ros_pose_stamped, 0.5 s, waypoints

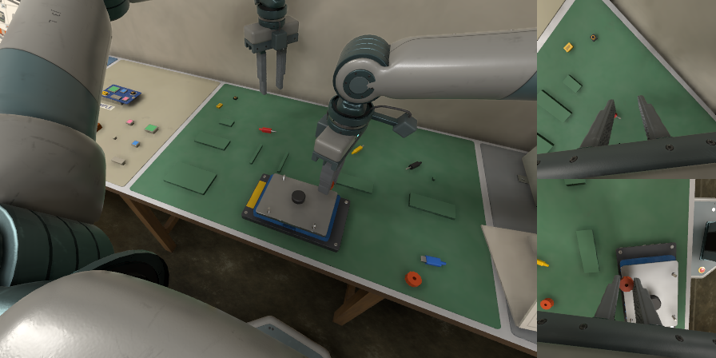R 473 83 74, 0 0 -100, -99 13 0, 24. L 698 347 105, 0 0 -100, 86 -51 0, 43. Base. Camera 122 38 513, 54 30 -79, 48 -88 0
right_pose: {position: {x: 0.4727, y: 0.0831, z: 0.0739}, orientation: {x: 0.661, y: -0.750, z: 0.001, w: 0.001}}
right_gripper: {position: 0.0242}
left_pose: {position: {x: 0.6982, y: 0.3471, z: 0.1054}, orientation: {x: 0.869, y: 0.494, z: -0.001, w: 0.000}}
left_gripper: {position: 0.0434}
base: {forward: 0.0000, left: 0.0000, turn_left: 0.000}

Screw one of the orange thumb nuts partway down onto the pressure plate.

right_pose: {position: {x: 0.4727, y: 0.0837, z: 0.0603}, orientation: {x: 0.661, y: -0.750, z: 0.001, w: 0.001}}
right_gripper: {position: 0.0189}
